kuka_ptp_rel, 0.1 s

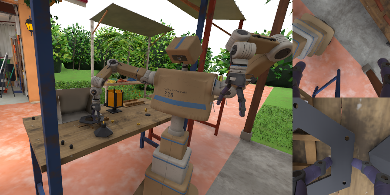R joints -42 112 9 97 -52 11 37, 296 -554 48, 0 0 -100, 27 96 0, 31, tips 0 -23 145, 0 24 146. L joints 156 34 -121 111 -84 51 9, 315 283 359, 0 0 -100, 82 57 0, 126, tips 0 75 146, 0 -74 147. Torso joints 493. Base. Camera 1006 229 515, -86 -45 -24, -48 88 9

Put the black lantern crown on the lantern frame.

R: PTP_REL {A1 6.83, A2 0.28, A3 -1.74, A4 1.03, A5 -4.44, A6 1.92, A7 -1.08}
R: GRIP(16.1)
